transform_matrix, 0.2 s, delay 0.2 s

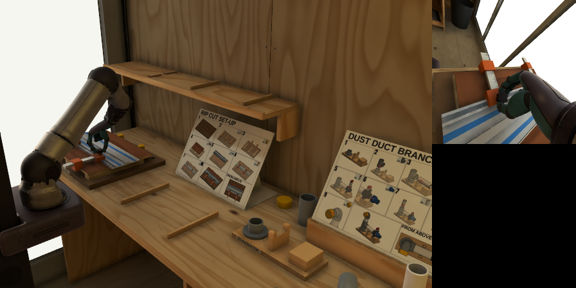R 437 382 103, 0 0 -100, -70 71 0, 22, tips 13 28 124, 24 64 125, 6 66 125, -10 40 59, -21 40 54. Base. Camera -333 -1229 811, 62 69 -37, 74 -67 -1
matrix: -0.710 -0.704 -0.004 0.437 -0.704 0.710 0.000 0.382 0.003 0.003 -1.000 0.103; gripper: 0.022; thumb: 0.013 0.028 0.124; index: 0.024 0.064 0.125; middle: 0.006 0.066 0.125; ring: -0.010 0.040 0.059; little: -0.021 0.040 0.054
base: 0.000 0.000 0.000

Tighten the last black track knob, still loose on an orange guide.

matrix: -0.861 -0.509 -0.005 0.435 -0.509 0.861 0.000 0.379 0.004 0.003 -1.000 0.103; gripper: 0.007; thumb: 0.019 0.059 0.112; index: 0.021 0.049 0.120; middle: 0.006 0.050 0.119; ring: -0.010 0.042 0.056; little: -0.021 0.041 0.052
